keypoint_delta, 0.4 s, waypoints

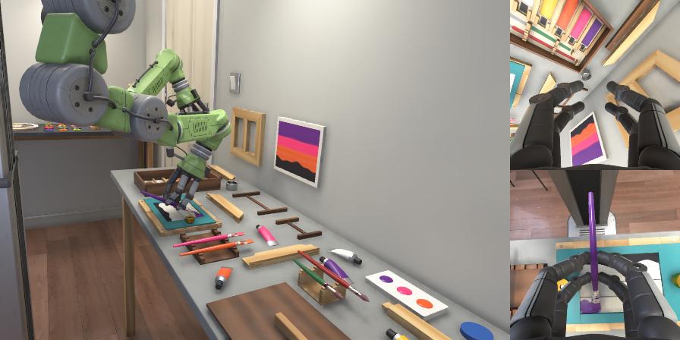R -211 357 978, -43 87 -25, -47 2 88, 5, tips 18 -12 146, 18 9 146, -18 10 146, -18 -12 146. L -190 189 1359, 46 88 8, 37 -27 89, 33, tips 19 24 146, 18 -25 146, -18 -24 147, -18 24 146. Base. Camera 419, 2 25 97, 100 -7 0

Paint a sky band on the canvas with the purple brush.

R459501576495498504499498496t500514493i500480490m500479490r500522489 L501501502501499503497501495t500501500i500500500m500500500r500500500
